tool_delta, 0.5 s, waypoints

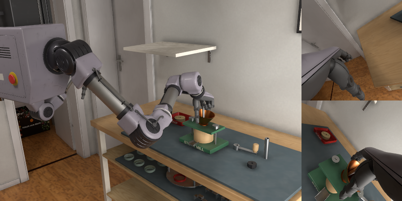R 207 487 1275, 10 99 3, 50 -8 86, 96, tips 15 -10 124, 26 104 125, 5 104 125, -11 40 66, -27 37 59. L -385 491 1716, 0 100 0, -57 0 -82, 96, tips 15 12 123, 26 -105 124, 5 -106 125, -16 -106 122, -40 -102 103. Base. Camera 641, -2 30 95, 100 5 0

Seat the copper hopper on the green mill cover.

R486503493504533501500t500500500i500501501m500500500r500500499l500500500 L500500500 B500500500
